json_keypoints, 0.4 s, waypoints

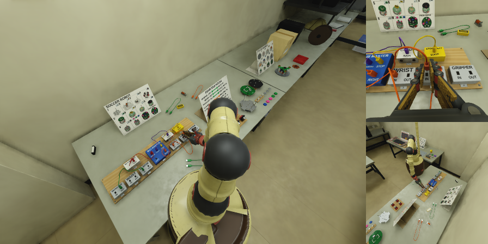R 465 -299 110, 81 0 -58, 0 -100 -1, 12. Base. Camera 29 135 1084, 44 -42 -80, -69 -72 0
{"arm": {"points": [367.5, -299.0, 180.2, 465.0, -283.0, 110.4, 464.9, -314.8, 110.1]}, "base": [0.0, 0.0, 0.000]}

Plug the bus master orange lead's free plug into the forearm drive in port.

{"arm": {"points": [367.5, -296.8, 181.0, 464.5, -286.8, 110.3, 464.4, -306.8, 110.1]}, "base": [0.1, 0.5, 0.000]}
